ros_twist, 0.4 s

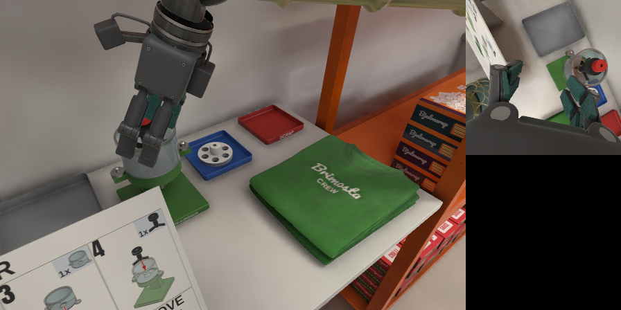R 683 69 318, 22 35 -91, 84 -54 -1, 81. Base. Camera 314 109 558, 71 -32 -63, -43 -90 -2

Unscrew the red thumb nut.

twist: {linear: {x: 0.224, y: -0.027, z: -0.030}, angular: {x: -0.38, y: 0.39, z: -0.47}}
gripper: {position: 0.069}
cmd_vel: {linear: {x: 0.000, y: 0.000}, angular: {z: 0.000}}
